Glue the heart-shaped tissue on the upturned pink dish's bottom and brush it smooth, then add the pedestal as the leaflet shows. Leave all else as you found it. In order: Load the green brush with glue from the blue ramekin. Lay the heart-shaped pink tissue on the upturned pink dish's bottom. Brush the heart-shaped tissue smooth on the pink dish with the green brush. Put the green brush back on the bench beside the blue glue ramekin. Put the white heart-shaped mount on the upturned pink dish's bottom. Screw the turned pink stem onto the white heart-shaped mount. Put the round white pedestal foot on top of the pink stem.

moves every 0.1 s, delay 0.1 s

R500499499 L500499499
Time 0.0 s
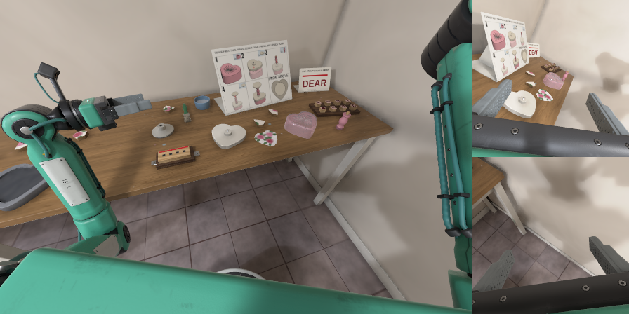C548 R670555280541573555587487452110e582512314 L441557352582508557557472423110e402638288

R500498499 L500498499
R500495499e499497501 L500495499e501496500
R500491499e499492501 L500491499e501491499
R500487498e499488501 L500486499e501487499
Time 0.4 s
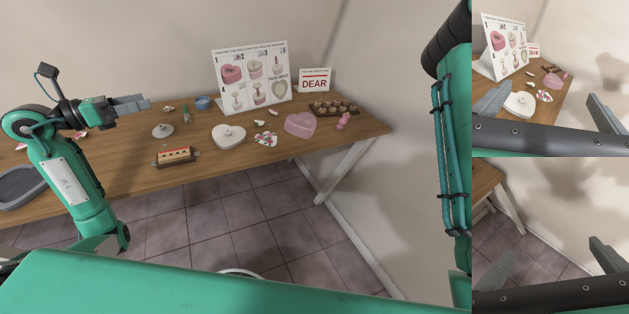C548 R670555280541573555587487452110e582513314 L441557352582508557557472423110e402639288

R500483498e499485501 L500483498e501484500
R500479499e498482501 L500479499e500480501
R500476499e498479500 L500475499e498477503
R499474499e497478500 L500473499e498476504
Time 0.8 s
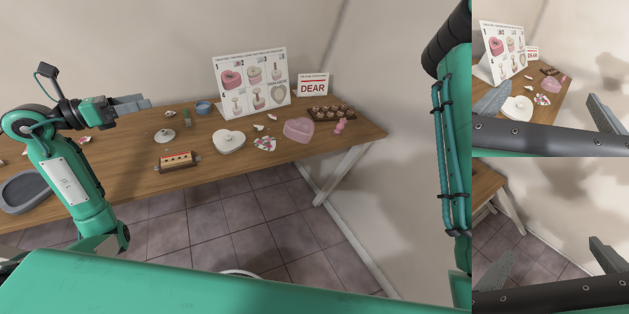C548 R670554280541573555587487452110e582513314 L441556353582508557557472423110e402639288

R499475499e498479500 L500475499e499477503
R500478499e499481501 L499478499e500479500
R501480499e499481501 L500480499e501480499
R500479499e499480501 L500479498e501480500
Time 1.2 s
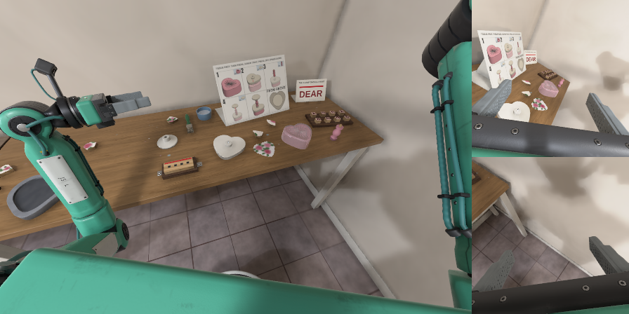C548 R670553280541573555587487452110e582513314 L441555353582508557557472423110e401638289

R500478499e499481501 L500478498e501480501
R500480499e499482501 L500479499e501480500
R500480499e499481501 L500479499e500480500
R500480499e499481501 L500480499e501480499
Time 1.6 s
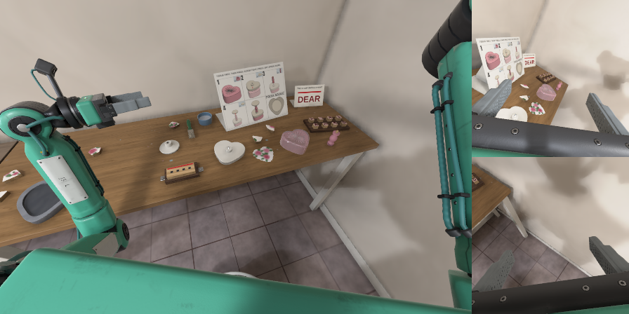C548 R670553280541573555587487452110e582513314 L441555352582508557557472423110e401638289

R500478498e499480501 L500479499e501480500
R500478498e499480501 L500477499e500479501
R500479499e499481501 L500478498e500479500
R500479499e498480501 L500479498e501479500
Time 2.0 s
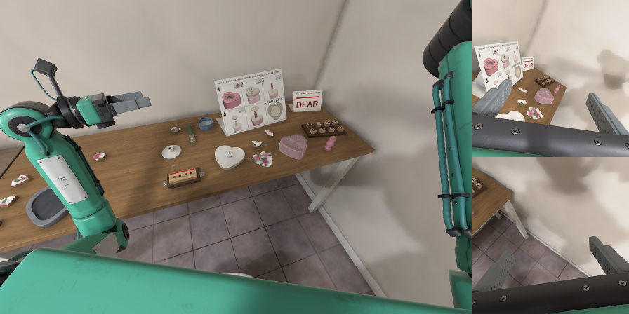C548 R670553280541573555587487452110e582513314 L441555353582508557557472423110e401638289

R500478499e498480501 L500478499e500479501
R500479499e499481501 L499479499e501480500
R500480499e499482501 L499480499e501480499
R500478498e499480501 L500478499e500479501
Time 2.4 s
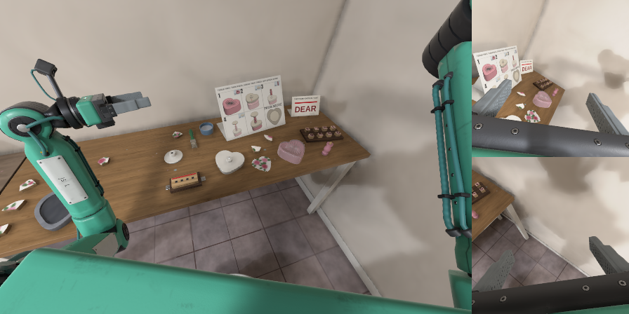C548 R670553280541573555587487452110e582512314 L441556352582508557557472423110e401638289

R500478498e498480501 L500478498e500479501
R500480499e499481501 L500480498e501480500
R499481499e499482501 L500480499e501481500
R500479499e498482501 L500478499e500480501
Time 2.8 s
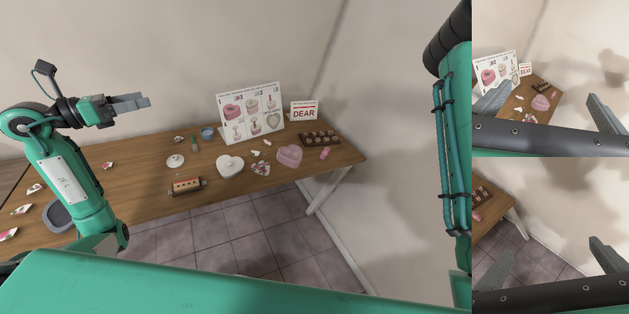C548 R670553280541573555587487452110e582512314 L441556352582508557557472423110e401638289

R500479499e499482501 L500479499e500480501
R500480498e499482501 L500480498e501481500
R500481498e499482501 L500481498e502481499
R500484498e499482502 L500483499e503483497
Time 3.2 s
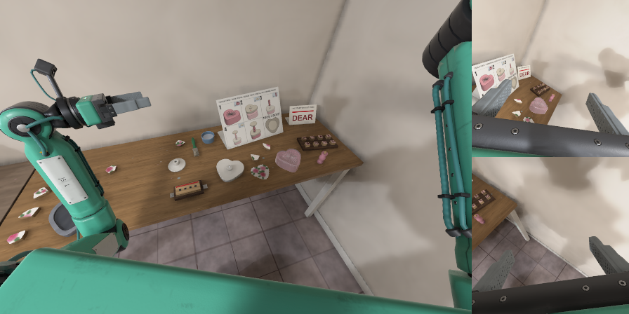C548 R670553280541573555587487452110e582512314 L441555352582508557557472423110e401638289

R500488499e499486502 L500487499e503486496
R500492499e499492502 L500492499e502492498
L500496499
hold
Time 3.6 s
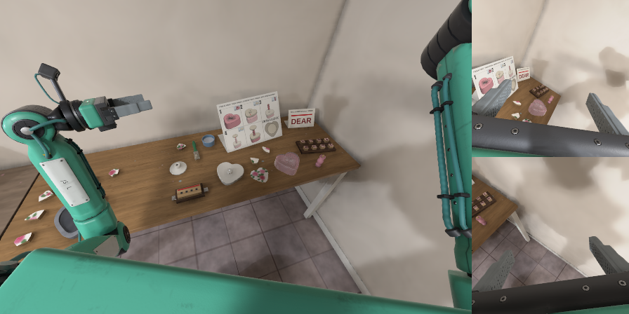C548 R670555280541573555587487452110e582512314 L441557352582508557557472423110e402639287

hold
hold
R500498498
hold
L500499498 B504500497
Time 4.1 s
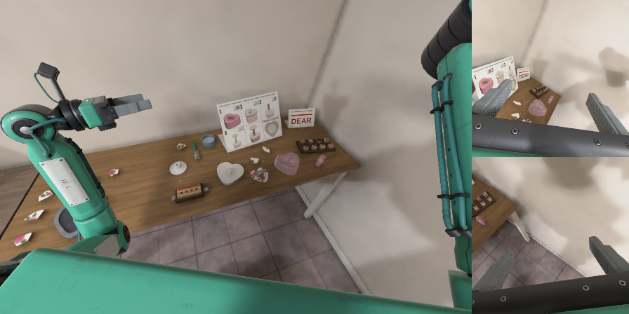C548 R670555280541573555587487452110e582512314 L441557352582508557557472423110e402638288

B513499492
B523498486
B531497480
B539496475
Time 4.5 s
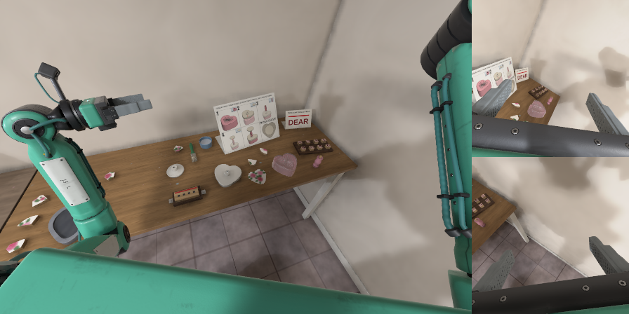C547 R670555280541573555587487452110e582512316 L441557353582507557557472423110e402638290

B546495471
B550494468
B553493466
B554493466
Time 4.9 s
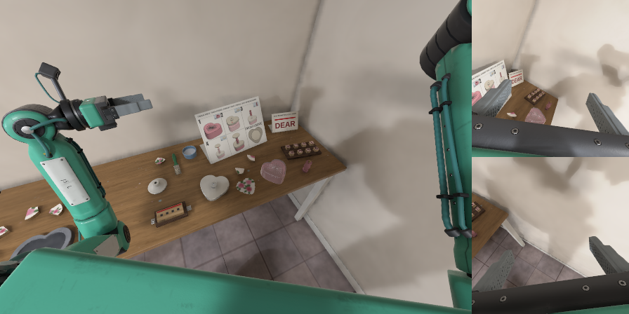C548 R670555280541573555587487452110e582512314 L441557353582508557557472423110e402638288

B554494466
B552494467
B547495470
B542496474
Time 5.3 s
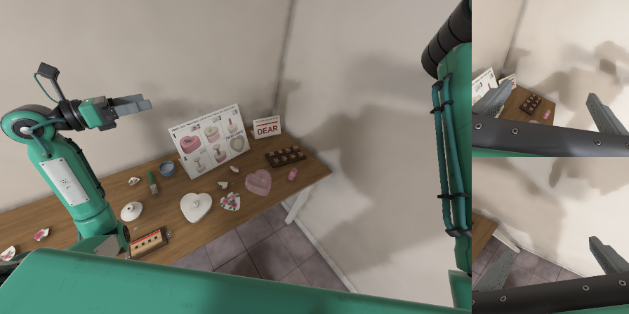C548 R670555280541573554587487452110e582512313 L441557352582508557557472423110e402638287

B534496478
B526497483
B517499489
B508500495
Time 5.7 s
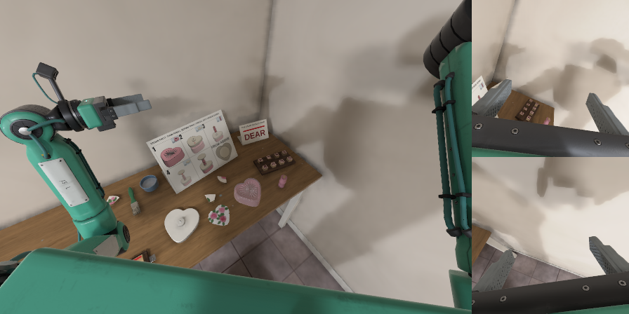C548 R669555279541573554587487452110e582511313 L441557352582508557557472423110e401638286

hold
hold
hold
hold
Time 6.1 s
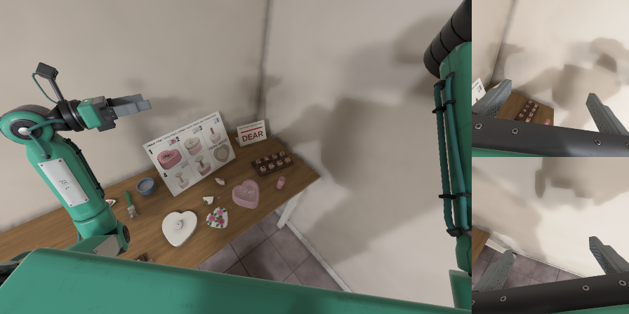C548 R670555279541573555587487452110e582512314 L441557352582508557557472423110e402638288

hold
hold
hold
hold
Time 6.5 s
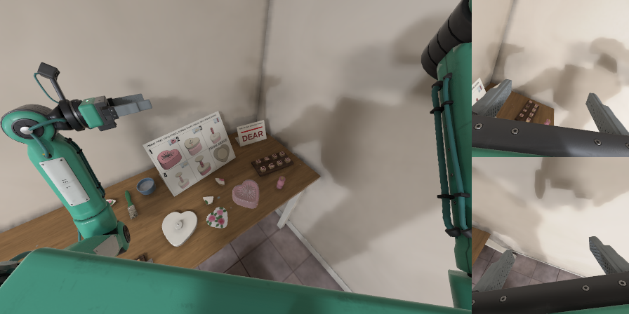C548 R670555280541573554587487452110e582512314 L441557352582508557557472423110e402638287

R502499492497502499500 L495505498497499501500
R504499486494504498500 L489513499493498502500
R506500479491506497500 L482521500489496504500
R508499472488509496500 L477526499487495505500
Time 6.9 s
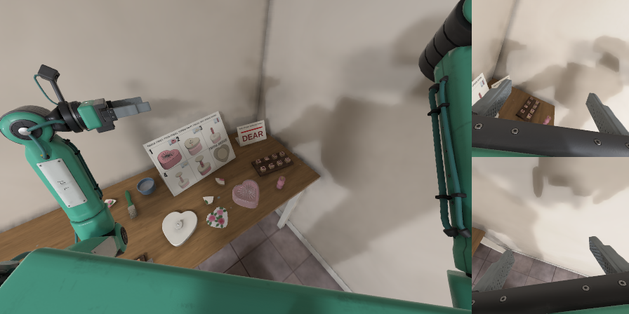C548 R670555277543575550585484450110e582513315 L439560352581512558558469425110e399638286

R508499469486510496500 L476529498485495505500
R508499468486510496500 L475531498484495505500e483498484
R508497468486510496500 L475532499484495505500e484497485
R508495469485510496500 L475532499484495505483e483496484
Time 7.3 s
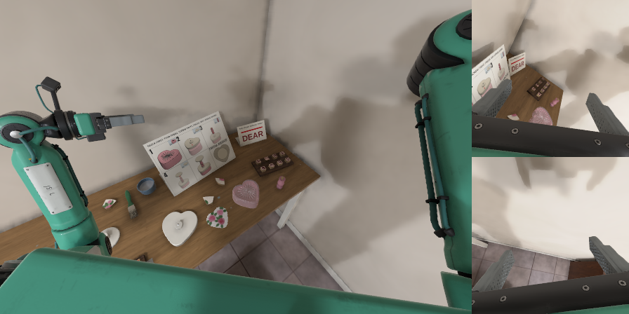C548 R674555264553580528576468444110e585521318 L428573352575531559566458438110e391638278

R507493470485509496500 L474532499485493506500e483496483
R505491471486509495500 L474533499486492506473e479493478
R504489471486509494500 L474533499486492506500e478492477
R502487472485508494500 L474534499486491506482e477489478
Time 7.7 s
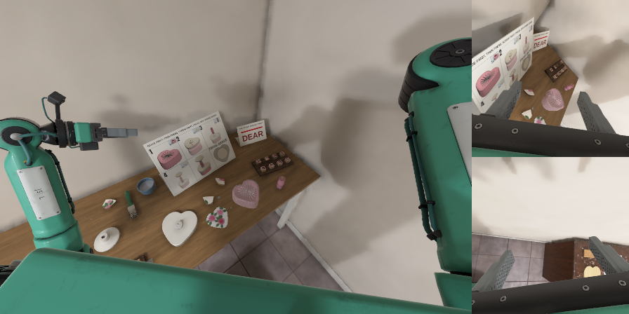C548 R677552251561579501565451442110e588531320 L417588352566550556575451456074e383636269

R501484474485508495500 L475535500486491506500e480490480
R501482475485509494500 L474535500486491506490e486492485
R500481476485509494500 L474535500486491506500e487492486
R499480477485508494500 L474536500487490507500e478484481
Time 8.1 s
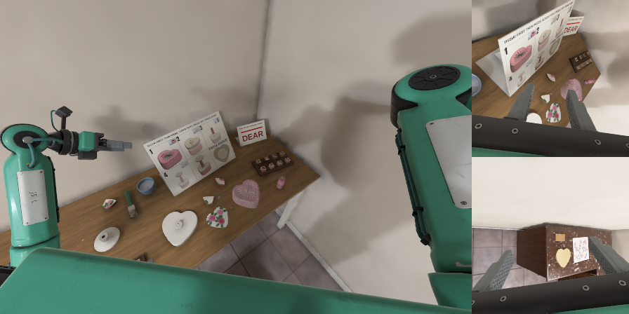C548 R678545240566571476553433448110e591541322 L405604353553567551584451477046e376633260

R497478479485508494500 L474537500488489507500e479484482
R495476480486508494500 L473537500488489507500
R495475483486507493500 L473537501489489507500
R495474486485506493500 L474538502489488508500
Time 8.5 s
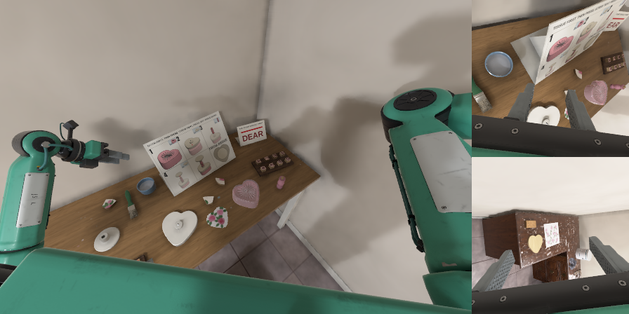C548 R676535231568557453540418459110e594551322 L393620353538581544590457500046e368627252

R494473488484507493500 L475539501489488508500
R492472490485507493500 L474539501489488507500e498497501
R491471492485506493500 L473539502490488508500e500499503
R490471494485506492500 L473541502491488509500e500499503
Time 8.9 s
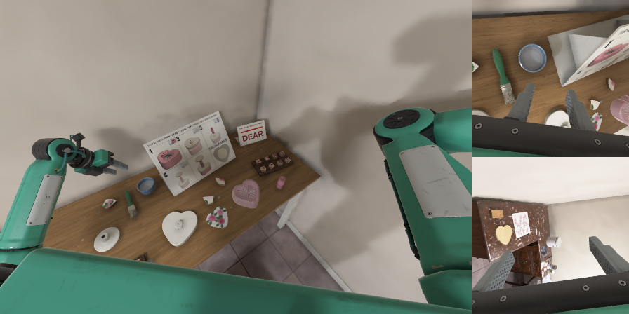C548 R673523227567537436528407476110e597562321 L381638354522591534592469523046e366625251

R490471497485506492500 L473542502492487509500e501500505
R488470499485506493500 L473542503492487509500e502502507
R487470502485506493500 L474541503493488509500e504502510
R488473504486505493500 L476537502493489508500e504503511
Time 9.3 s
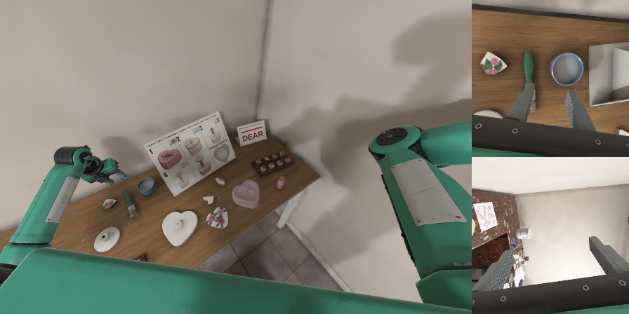C548 R668510226564513424515401496110e600572319 L369658356504597524589486544046e367626253

R493484502491503495500 L486521501496493505500
L496506500
hold
hold
